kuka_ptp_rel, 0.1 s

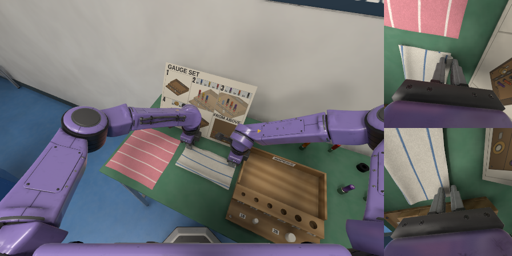R joints 101 37 45 107 71 59 -13, 438 -178 24, 0 0 -100, 90 -43 0, 18. L joints 85 7 64 69 -64 -74 -33, 526 8 24, 0 0 -100, 91 -43 0, 18. Torso joints 805. Base. Head 0 54. Camera 123 0 711, 59 0 -81, 0 -100 0

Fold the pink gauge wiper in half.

R: PTP_REL {A1 1.09, A2 0.24, A3 0.20, A4 0.55, A5 0.54, A6 0.87, A7 -0.54}
L: PTP_REL {A1 1.01, A2 0.41, A3 0.13, A4 0.79, A5 0.75, A6 -0.58, A7 0.26}
